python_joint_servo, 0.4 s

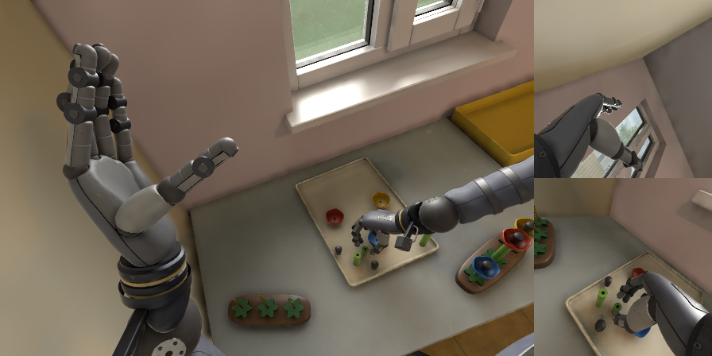R joints 39 50 -90 106 7 -35 84, 414 -121 43, -7 28 -96, 97 25 0, 25, tips 15 27 124, 24 67 125, 7 67 125, -10 40 66, -22 39 60. L joints 13 12 6 138 100 -17 28, 401 171 682, 5 -80 60, -71 -45 -55, 96, tips 15 12 123, 21 -106 124, 4 -106 125, -13 -107 122, -28 -104 102. Torso joints 829. Camera 193 171 811, 59 -20 -78, -50 -85 -17
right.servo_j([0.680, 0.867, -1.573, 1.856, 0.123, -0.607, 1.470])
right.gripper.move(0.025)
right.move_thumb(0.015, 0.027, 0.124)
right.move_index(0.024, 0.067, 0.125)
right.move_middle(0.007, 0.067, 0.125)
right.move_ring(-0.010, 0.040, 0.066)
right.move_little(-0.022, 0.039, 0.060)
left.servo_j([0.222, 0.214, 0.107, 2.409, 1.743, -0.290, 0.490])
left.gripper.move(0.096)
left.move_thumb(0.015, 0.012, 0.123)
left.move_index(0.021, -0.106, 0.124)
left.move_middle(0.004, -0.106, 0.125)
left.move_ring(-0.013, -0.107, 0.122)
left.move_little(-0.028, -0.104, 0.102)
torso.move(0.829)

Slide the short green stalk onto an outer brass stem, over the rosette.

right.servo_j([0.650, 0.840, -1.563, 1.816, 0.092, -0.594, 1.481])
right.gripper.move(0.010)
right.move_thumb(0.015, 0.034, 0.124)
right.move_index(0.024, 0.059, 0.125)
right.move_middle(0.007, 0.058, 0.125)
right.move_little(-0.021, 0.039, 0.060)
left.servo_j([0.222, 0.213, 0.108, 2.409, 1.745, -0.292, 0.488])
